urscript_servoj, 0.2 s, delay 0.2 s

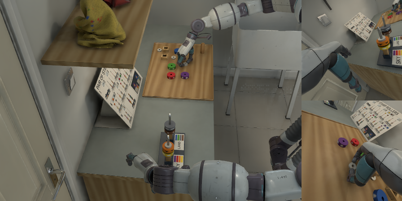R joints 43 65 -44 87 97 -45 -48, 641 -453 4, 1 3 -100, 67 74 3, 11, tips 24 35 132, 26 80 134, 9 54 83. L joints 65 64 -55 74 119 -48 -61, 765 486 145, 18 -18 -97, -67 70 -26, 119, tips 22 14 152, 30 -130 154, 6 -130 154. Torso joints 526. Base. Camera 601 1229 1225, 12 -73 -67, -99 -12 -4
servoj([0.7464, 1.1379, -0.7689, 1.5217, 1.6971, -0.7941, -0.8343]) # right
rq_move(231) # right
set_thumb([0.024, 0.035, 0.132]) # right
set_index([0.026, 0.080, 0.134]) # right
set_middle([0.009, 0.054, 0.083]) # right
servoj([1.1273, 1.1216, -0.9561, 1.2940, 2.0698, -0.8367, -1.0664]) # left
rq_move(0) # left
set_thumb([0.022, 0.014, 0.152]) # left
set_index([0.030, -0.130, 0.154]) # left
set_middle([0.006, -0.130, 0.154]) # left
set_torso([0.526])
set_base([0.000, 0.000, 0.0000])

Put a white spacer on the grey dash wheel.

servoj([0.7677, 1.1687, -0.7622, 1.5889, 1.6685, -0.8141, -0.7532]) # right
rq_move(255) # right
set_thumb([0.025, 0.039, 0.132]) # right
set_index([0.027, 0.075, 0.134]) # right
set_middle([0.009, 0.055, 0.079]) # right
servoj([1.1268, 1.1223, -0.9552, 1.2940, 2.0712, -0.8371, -1.0676]) # left
